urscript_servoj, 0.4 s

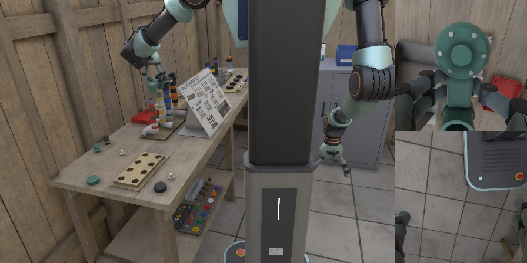R joints -40 0 92 0 -52 -90, 119 -235 750, 0 0 -100, 0 100 0, 126, tips 0 -75 146, 12 74 147, -12 74 147. L joints 14 50 85 51 -101 -103, 455 523 1076, -2 -4 -100, 15 99 -4, 23, tips 0 19 145, 12 -21 146, -12 -21 146. Torso joints 917. Base. Camera -893 129 1451, 89 13 -43, 11 -99 -8
servoj([-0.6958, -0.0034, 1.6060, -0.0013, -0.9089, -1.5747]) # right
rq_move(0) # right
set_thumb([0.000, -0.075, 0.146]) # right
set_index([0.012, 0.074, 0.147]) # right
set_middle([-0.012, 0.074, 0.147]) # right
servoj([0.2372, 0.8792, 1.4770, 0.8986, -1.7675, -1.7924]) # left
rq_move(208) # left
set_thumb([0.000, 0.019, 0.145]) # left
set_index([0.012, -0.021, 0.146]) # left
set_middle([-0.012, -0.021, 0.146]) # left
set_torso([0.917])
set_base([0.000, 0.000, 0.0000])

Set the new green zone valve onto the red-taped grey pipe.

servoj([-0.6974, -0.0023, 1.6060, 0.0003, -0.9066, -1.5750]) # right
servoj([0.3542, 0.8148, 1.3108, 0.7937, -1.7648, -2.0129]) # left
rq_move(238) # left
set_thumb([0.000, -0.014, 0.127]) # left
set_index([0.012, 0.007, 0.133]) # left
set_middle([-0.012, 0.008, 0.134]) # left
set_base([0.000, 0.000, 0.0001])
